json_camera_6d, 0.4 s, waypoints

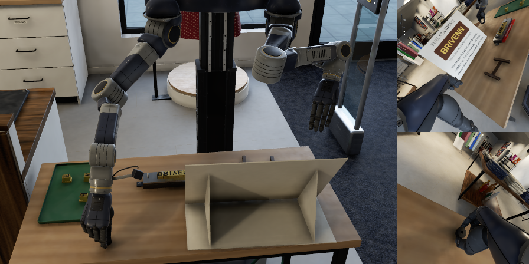R -257 301 1217, 1 84 54, -9 54 -84, 9, tips 15 31 124, 15 66 125, 7 43 67, -10 40 59, -21 40 54. L 406 -45 1488, 0 84 54, 43 -49 76, 96, tips 15 12 123, 21 -106 124, 4 -106 125, -13 -107 122, -28 -104 102. Base. Camera 927, -1 -84 -54
{"right": {"position": [-0.257, 0.301, 1.217], "rotation": [0.996, 0.039, -0.079, -0.088, 0.537, -0.839], "gripper": 0.009, "thumb": [0.015, 0.031, 0.124], "index": [0.015, 0.066, 0.125], "middle": [0.007, 0.043, 0.067], "ring": [-0.010, 0.040, 0.059], "little": [-0.021, 0.040, 0.054]}, "left": {"position": [0.406, -0.045, 1.488], "rotation": [-0.901, -0.229, 0.368, 0.433, -0.486, 0.759], "gripper": 0.096, "thumb": [0.015, 0.012, 0.123], "index": [0.021, -0.106, 0.124], "middle": [0.004, -0.106, 0.125], "ring": [-0.013, -0.107, 0.122], "little": [-0.028, -0.104, 0.102]}, "base": [0.000, 0.000, 0.000]}

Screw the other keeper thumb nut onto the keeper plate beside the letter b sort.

{"right": {"position": [-0.253, 0.243, 1.199], "rotation": [1.000, -0.009, -0.008, -0.002, 0.539, -0.843], "gripper": 0.000, "thumb": [0.016, 0.045, 0.120], "index": [0.017, 0.054, 0.122], "middle": [0.007, 0.043, 0.064], "ring": [-0.010, 0.041, 0.058], "little": [-0.021, 0.041, 0.052]}, "left": {"position": [0.406, -0.045, 1.488], "rotation": [-0.901, -0.230, 0.367, 0.433, -0.485, 0.760], "gripper": 0.096, "thumb": [0.015, 0.012, 0.123], "index": [0.021, -0.106, 0.124], "middle": [0.004, -0.106, 0.125], "ring": [-0.013, -0.107, 0.122], "little": [-0.028, -0.104, 0.102]}, "base": [0.000, 0.000, 0.000]}
